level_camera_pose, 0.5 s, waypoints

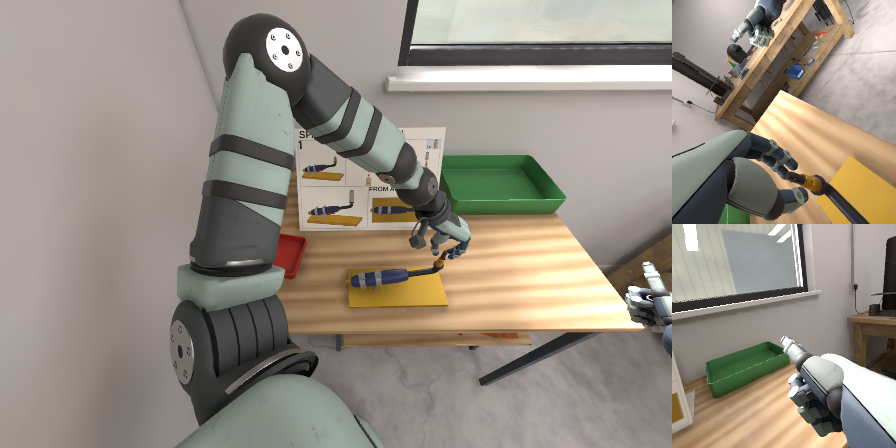R 464 417 209, -46 51 73, 82 -7 57, 0, tips 55 80 67, 19 34 50, 5 31 48, -10 29 45. L 238 478 336, 1 100 1, -100 1 6, 18, tips 12 -23 105, 20 -54 106, 5 -55 105, -8 -34 55. Base. Head 52 49. Camera 1487, 0 75 66, 100 0 0
R616604302454551573582493557000t500500500i500500500m500500500r500500500 L559620334501600501400501506018t500500500i500500500m500500500r500500500 B500500500 E500500

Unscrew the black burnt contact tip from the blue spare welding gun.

Rt499500500i500504498m500505497r500502497 L560620334501600501455500589019r500500501 B500501500 E497499
